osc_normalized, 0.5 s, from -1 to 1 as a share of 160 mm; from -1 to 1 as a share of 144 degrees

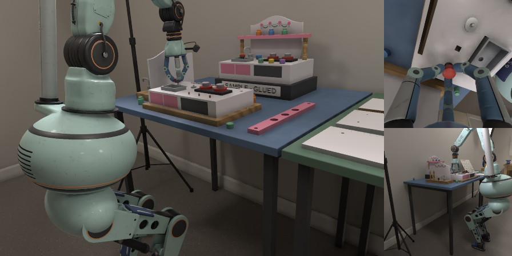R 336 47 864, 1 0 -100, -100 10 -1, 20, tips 0 -16 146, 17 10 145, -16 10 146. Base. Camera -453 -860 1060, 65 69 -32, 71 -70 -7

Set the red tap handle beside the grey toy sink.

[0.001, -0.005, -0.026, 0.000, 0.000, 0.000, 0.93, 0.000, 0.000, 0.000, 0.000, 0.000, 0.000, 0.000, 0.000, 0.000, 0.000, 0.000, 0.000]
